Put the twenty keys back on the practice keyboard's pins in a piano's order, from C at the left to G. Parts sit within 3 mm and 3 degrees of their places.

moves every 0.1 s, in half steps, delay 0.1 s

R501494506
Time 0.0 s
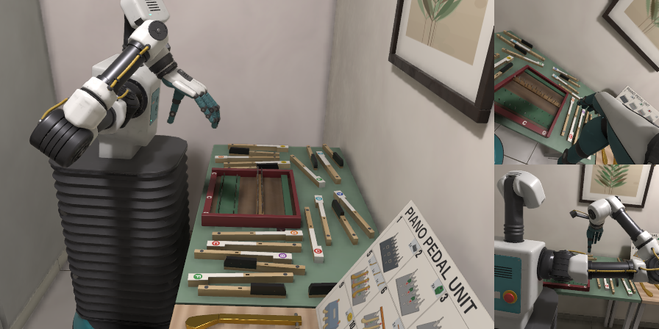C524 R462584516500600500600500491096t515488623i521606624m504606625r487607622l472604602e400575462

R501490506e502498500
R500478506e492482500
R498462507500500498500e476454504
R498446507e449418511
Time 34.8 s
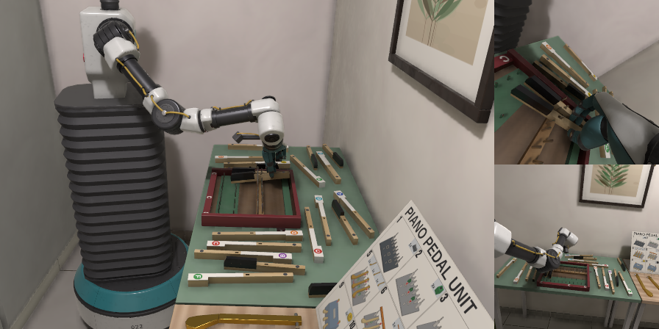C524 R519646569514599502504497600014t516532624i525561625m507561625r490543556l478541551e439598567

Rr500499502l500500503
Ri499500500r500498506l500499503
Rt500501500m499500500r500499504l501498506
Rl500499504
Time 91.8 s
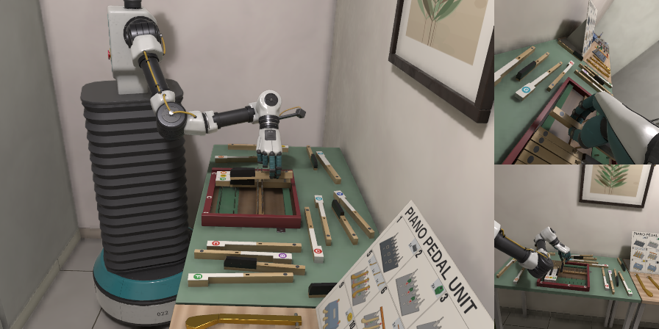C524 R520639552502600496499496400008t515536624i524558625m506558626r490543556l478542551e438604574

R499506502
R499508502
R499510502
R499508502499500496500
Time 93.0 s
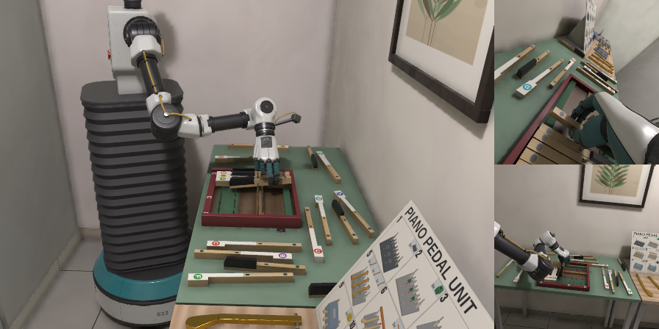C524 R519644552510599497498497400008t515536624i524558625m506558626r490543556l478542551e434605573

hold
hold
hold
hold
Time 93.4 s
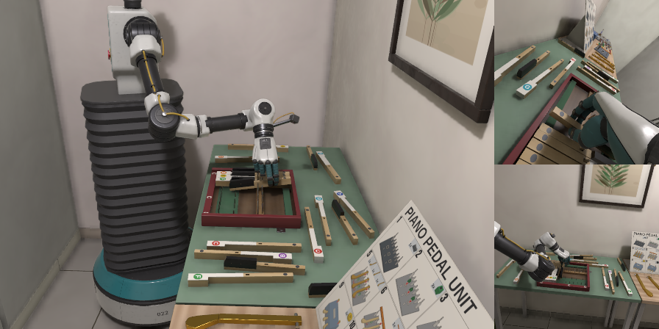C524 R519645552512599497498497400008t515536624i524558625m506558626r490543556l478542551e433604572

Rt501508498i499497499m500496498
Rt500499500i500499500m500499500
Rt500498500i500502500m500502500
Rt500497500i500504500m500504500
R500498502
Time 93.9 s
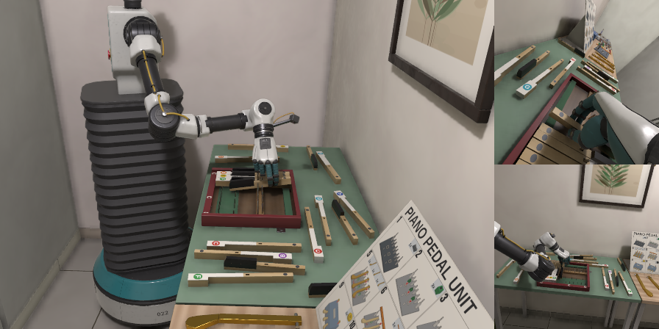C524 R519645552512599497498497400011t515534625i524559625m506559626r490543556l478542551e433604572

Rt500498500i500501500r500500501l500500501
Rr500499502l500499503
R499496502r500498506l501497504
Rr500499504l501499504
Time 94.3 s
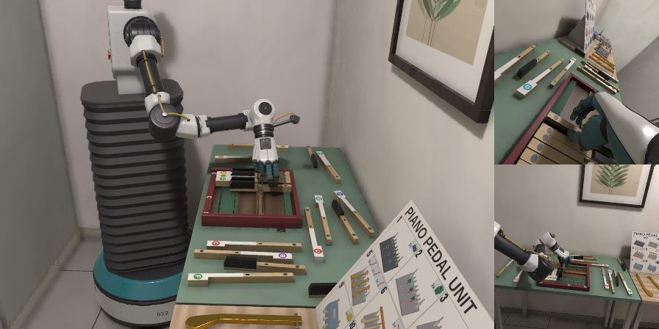C524 R519645552512599497498497400016t515532625i524562625m506562626r490542557l478541552e433604572

hold
R498486500r500500502l500500502
R498470500
R501456506498494500500t500498500i500502501m500502500r500500502l500500502
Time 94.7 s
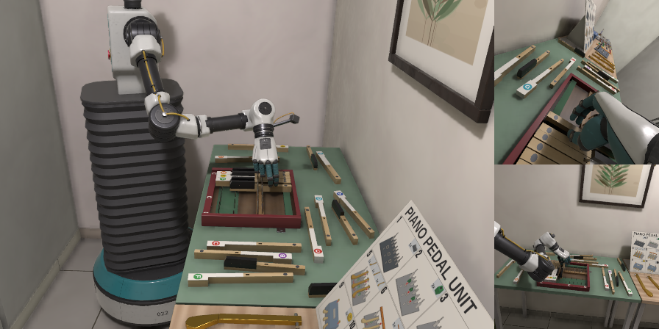C524 R519645552512599497498497400016t515531625i524562625m506563626r490541562l478540556e433604572

R503450514498486500500r500500502
R509458527499468502500i500502500r500500502l501500502
R515476542500446506500r500500502
R519492553500432508500
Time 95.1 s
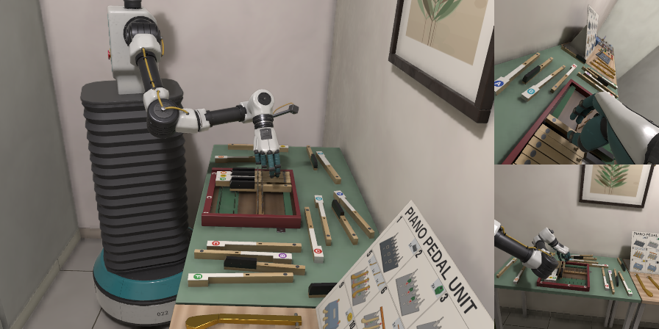C524 R520637554512599497507496400019t515530625i524564626m506564626r490541564l478540558e432599567

R520498557498428507500r500499501l500500501
R516496548497442505500
R510496532499460502500
R506496517500480500500
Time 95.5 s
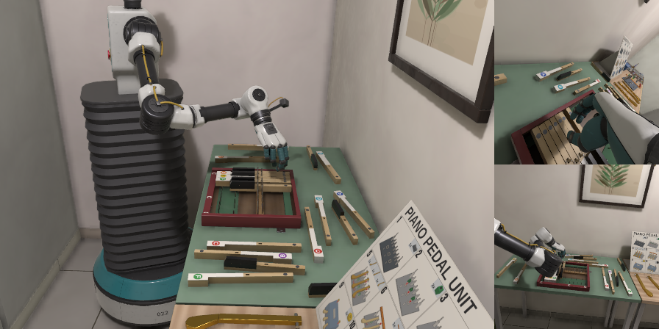C524 R523636564507600499549496413020t515530625i524564625m506564626r490540566l478539559e429595563

hold
hold
hold
hold
hold
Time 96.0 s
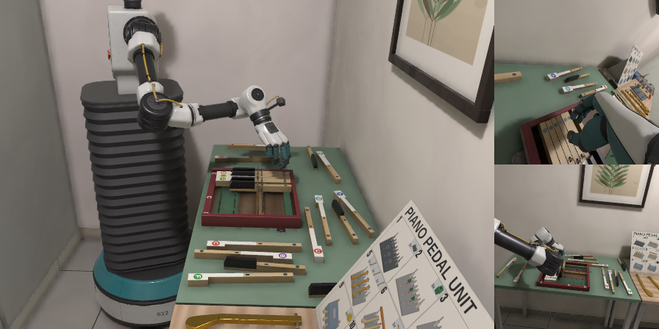C524 R524636565507600500557496418020t515530625i524564625m506564626r490540566l478539559e428593561

R500498502
hold
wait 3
B499497501
B497494503
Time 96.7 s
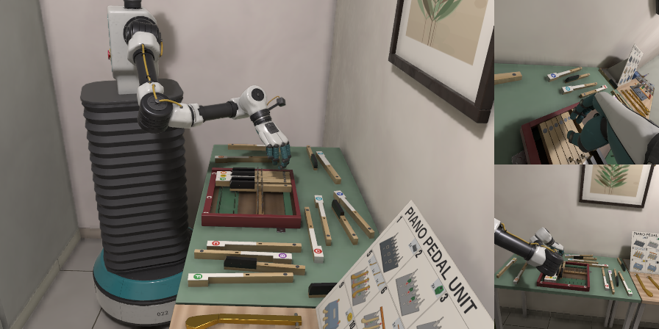C524 R524636565507600500557496418020t515530625i524564625m506564626r490540566l478539559e429593562

B496490504
B494487505
B493483506
B492480508
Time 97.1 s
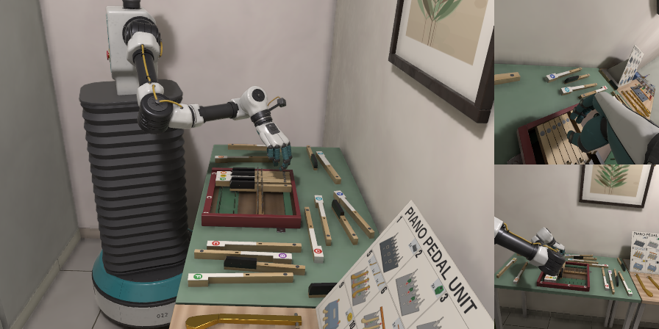C524 R525636563507600500557496418020t515530625i524564625m506564626r490540566l478539559e429593558

B491478509
B489475510
B488472511
B487469512
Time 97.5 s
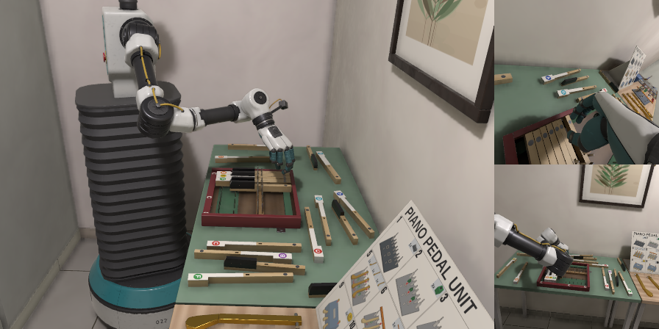C524 R527636557507600500559496420020t515530625i524564625m506564626r490540566l478539559e431593550

B486467513
B485464514
B484462515
B484461515
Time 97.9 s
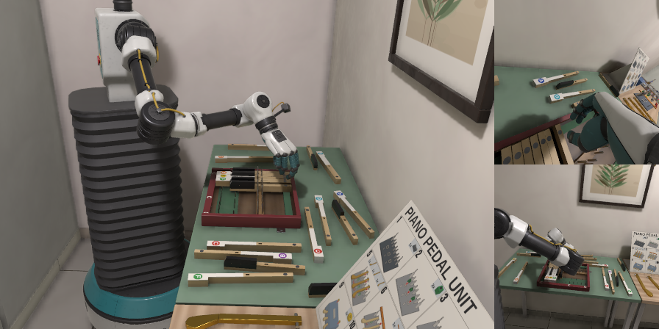C524 R529636547507600501562496422020t515530625i524564625m506564626r490540566l478539559e434593537

B483460516
B483458517
B482457517
B482456517
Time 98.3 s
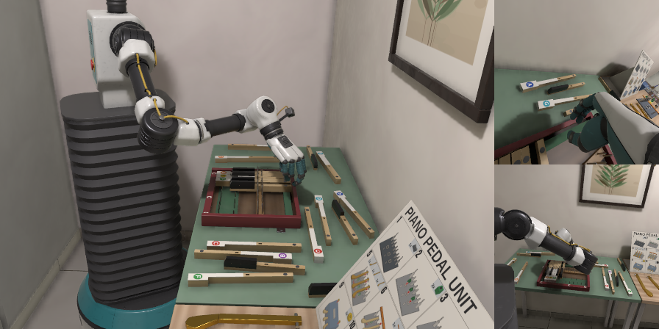C524 R533636536507600501566496425020t515530625i524564625m506564626r490540566l478539559e438593521

B481456517
B482456517
B482456517
B482456517
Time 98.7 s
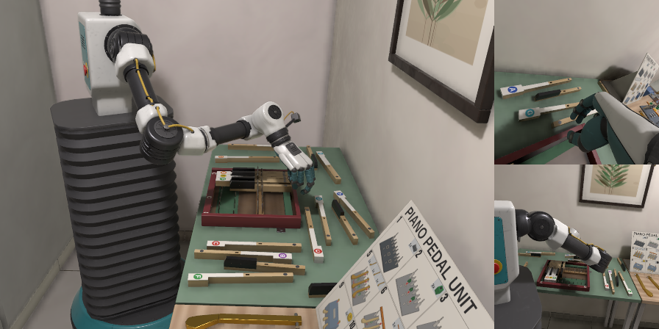C524 R537636523507600501569496428020t515530625i524564625m506564626r490540566l478539559e443593504

B482456518
B482458517
B482459516
B483460515
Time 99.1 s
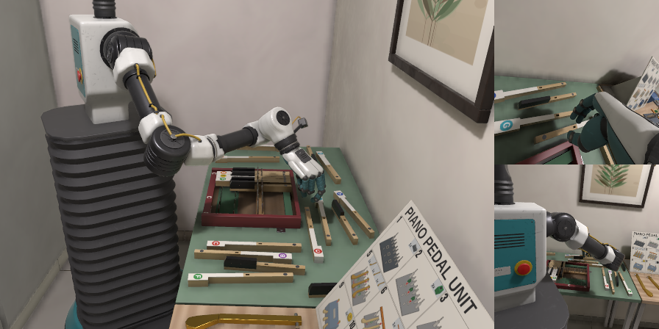C524 R543636512507600502573496432020t515530625i524564625m506564626r490540566l478539559e450593488

B485462515
B485464515
B486466514
B487468512
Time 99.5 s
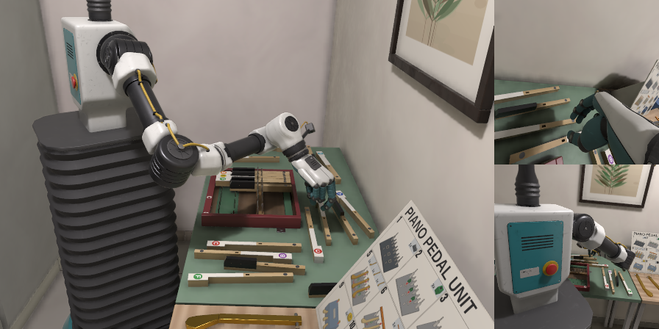C524 R547636502507600502575496435020t515530625i524564625m506564626r490540566l478539559e456593473

B488471511
B488474510
B490476510
B491479508
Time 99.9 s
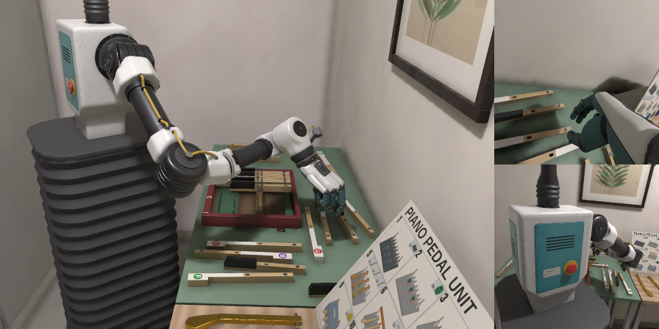C524 R552636493507600502578496437020t515530625i524564625m506564626r490540566l478539559e461593462

B492482507
B494486506
B496489505
B497492503
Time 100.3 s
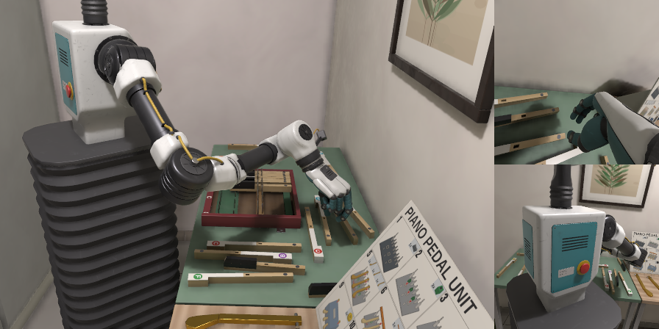C524 R555636488507600502579496439020t515530625i524564625m506564626r490540566l478539559e464593456

B498495501
hold
hold
hold
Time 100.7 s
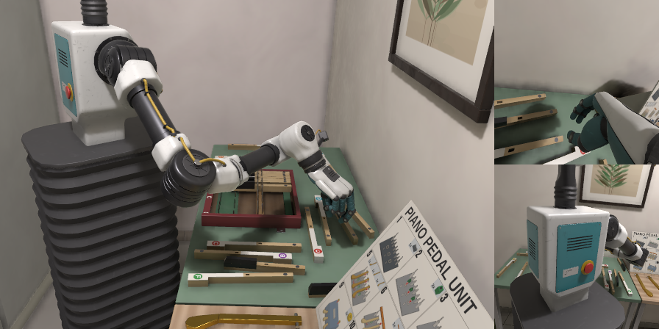C524 R556636487507600502580496440020t515530625i524564625m506564626r490540566l478539559e466593453

R500498506500496500500
R499498511498490500500
R497498528498474500500
R493498545497456503500
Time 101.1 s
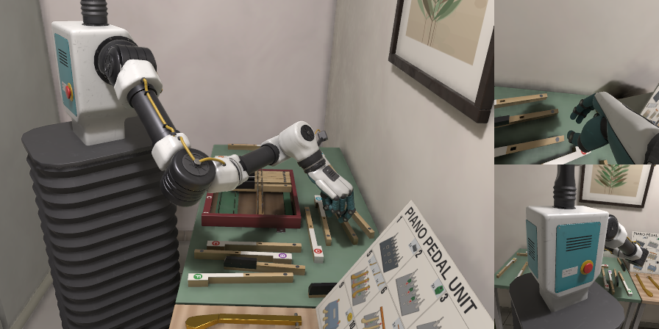C524 R556636488507600502581496442020t515530625i524564625m506564626r490540566l478539559e465593453

R491504562495440503500
R492514568494434501500
R493536562494442501500
R494550549496454501500
